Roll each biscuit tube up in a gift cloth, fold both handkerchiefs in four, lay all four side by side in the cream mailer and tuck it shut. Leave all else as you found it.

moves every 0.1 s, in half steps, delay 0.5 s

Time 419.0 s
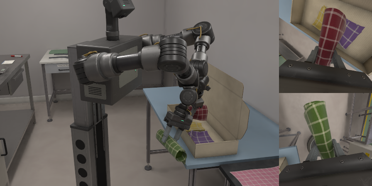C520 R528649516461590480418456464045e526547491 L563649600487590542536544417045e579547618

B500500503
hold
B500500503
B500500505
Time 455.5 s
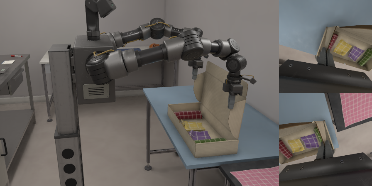C520 R606628562498600499506499400002e549548541 L584628682498600500529501404009e523548683

R497500499501500497500
R496502500
R493502499502500495500
R490504498502500495500
R490504498504500494500
R490504498502500495500
R491502500502502495500
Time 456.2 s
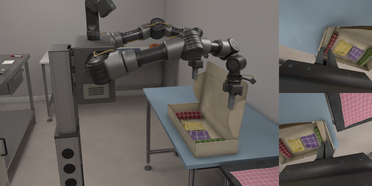C520 R606628562498600499506499400002e549548540 L584628683498600500529501404013e523548683

R494502501502502495500
hold
R498500501
hold
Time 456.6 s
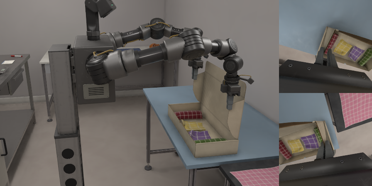C520 R604629561502600500506500400002e548546533 L584628682498600500529501404013e523548683

hold
hold
L500498500500500500497
hold
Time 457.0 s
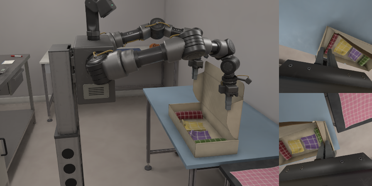C520 R603629561505600501505500400002e548545528 L584628682498600500529501404013e523548683

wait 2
L500500500500500500497
hold
L500500500500500500497
hold
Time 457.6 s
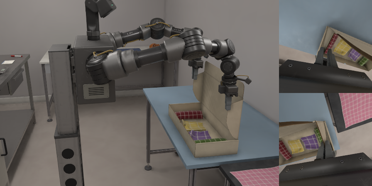C520 R603629561506600501505500400002e548545528 L584628682498600500529501404010e523548683

L498500501
hold
hold
L500500500500498500507
